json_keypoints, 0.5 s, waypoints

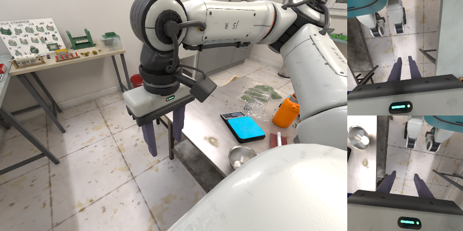R 322 -170 183, 0 0 -100, 1 100 0, 64. L 321 171 182, -1 0 -100, -1 100 0, 24. Base. Head -38 42. Camera 135 -51 475, 59 -46 -67, -61 -79 0
{"right": {"points": [321.2, -169.8, 302.7, 321.3, -211.7, 182.7, 321.8, -127.7, 182.8]}, "left": {"points": [322.3, 171.3, 301.7, 320.9, 192.9, 181.7, 321.3, 149.0, 181.8]}, "base": [0.0, 0.0, 0.000], "head": [-0.661, 0.735]}

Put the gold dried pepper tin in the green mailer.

{"right": {"points": [321.9, -169.8, 302.4, 321.8, -211.7, 182.4, 322.4, -127.7, 182.4]}, "left": {"points": [323.2, 171.4, 301.3, 321.6, 193.0, 181.2, 322.0, 149.1, 181.4]}, "base": [125.5, 1.1, 0.004]}
